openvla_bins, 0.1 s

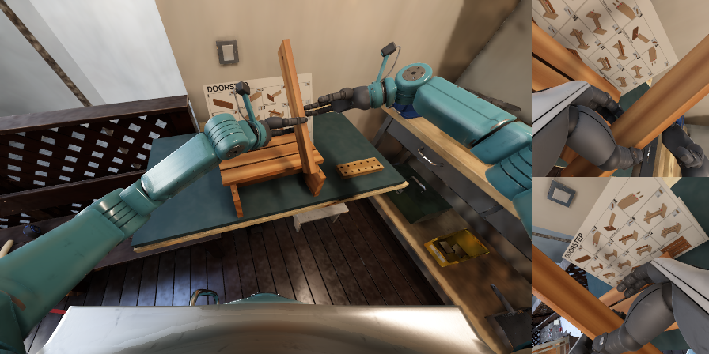R 134 -198 487, -96 23 -18, -21 -9 97, 72, tips 15 3 124, 21 90 125, 4 91 125. L 85 -146 481, 95 -23 19, 21 9 -97, 46, tips 16 -16 124, 22 -77 126, 4 -78 126. Base. Head 0 52. Camera 579, 0 -62 -78

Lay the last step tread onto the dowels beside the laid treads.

122 129 126 127 128 127 174 128 130 128 128 127 128 128 128 128 128 128 128 128 128 128 82 128 128 128 128 128 128 128 128 128 128 128 128 128 128
